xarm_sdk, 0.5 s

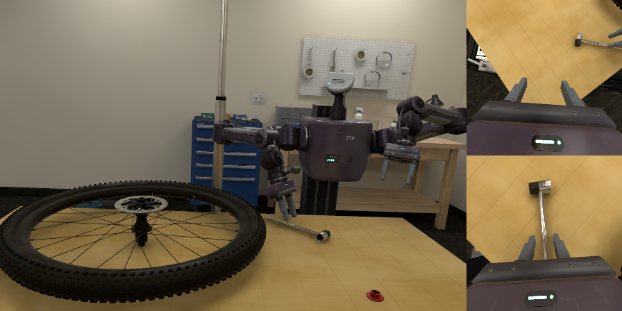R 486 -286 46, 32 33 -89, 72 -70 0, 36. L 500 67 195, 39 -32 -86, -64 -77 0, 70. Camera 1668 -571 491, -98 6 -20, 5 100 5
right.set_servo_cartesian([485.9, -285.5, 46.4, 179.9, -27.5, 45.9])
right.set_gripper_position(279)
left.set_servo_cartesian([499.5, 67.0, 195.1, -179.9, -30.1, -39.6])
left.set_gripper_position(542)

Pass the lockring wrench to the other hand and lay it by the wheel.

right.set_servo_cartesian([496.5, -295.9, 126.5, 179.9, -29.5, 36.6])
right.set_gripper_position(460)
left.set_servo_cartesian([499.2, 67.2, 195.4, -179.9, -30.2, -39.6])
